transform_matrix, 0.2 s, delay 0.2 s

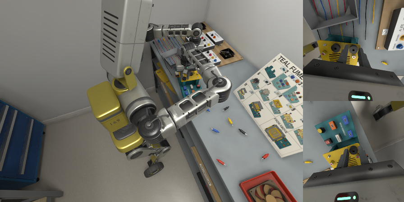R 413 58 955, 0 0 -100, -88 47 0, 30. L 553 168 955, 0 0 -100, 88 -47 0, 30. Base. Camera -1 -421 1640, 18 53 -83, 88 -47 -10
right matrix: -0.468 -0.884 0.002 0.413 -0.884 0.468 -0.001 0.058 0.000 -0.002 -1.000 0.955; gripper: 0.030
left matrix: 0.467 0.884 0.001 0.553 0.884 -0.467 -0.002 0.168 -0.002 0.002 -1.000 0.955; gripper: 0.030
base: 0.000 0.000 0.000

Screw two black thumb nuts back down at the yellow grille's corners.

right matrix: 0.397 -0.918 0.001 0.413 -0.918 -0.397 -0.001 0.057 0.001 0.000 -1.000 0.954
left matrix: -0.400 0.916 0.004 0.553 0.916 0.400 0.000 0.167 -0.001 0.003 -1.000 0.955
